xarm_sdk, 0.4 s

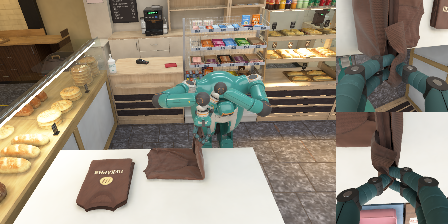R 495 -239 1126, 17 -2 -98, 14 99 1, 0, tips 0 -10 145, 12 2 146, -12 2 146. L 304 -212 1124, -1 -48 -88, -13 -87 48, 0, tips 0 12 145, 12 -3 146, -12 -3 146. Base. Camera 1409 -471 1910, -84 5 -54, 9 99 -5
right.set_servo_cartesian([495.4, -239.3, 1126.4, 179.7, 10.0, 171.9])
right.set_gripper_position(0)
right.move_thumb(0.0, -10.1, 144.5)
right.move_index(11.5, 2.2, 145.6)
right.move_middle(-11.5, 1.7, 146.2)
left.set_servo_cartesian([304.4, -211.8, 1124.1, 151.4, -3.0, -6.6])
left.set_gripper_position(0)
left.move_thumb(0.0, 12.5, 144.9)
left.move_index(11.5, -2.8, 145.8)
left.move_middle(-11.5, -3.0, 146.1)
base.move(0.0, 0.0, 0.0)

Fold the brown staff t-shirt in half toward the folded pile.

right.set_servo_cartesian([495.7, -238.0, 1126.0, 179.7, 10.0, 171.9])
right.move_thumb(0.0, 16.0, 129.3)
right.move_index(11.5, -17.1, 134.8)
right.move_middle(-11.5, -19.6, 133.6)
left.set_servo_cartesian([304.6, -210.7, 1124.0, 151.4, -2.9, -6.6])
left.move_thumb(0.0, -14.6, 129.3)
left.move_index(11.5, 17.7, 134.0)
left.move_middle(-11.5, 17.3, 134.6)
base.move(0.0, -0.5, 0.0)
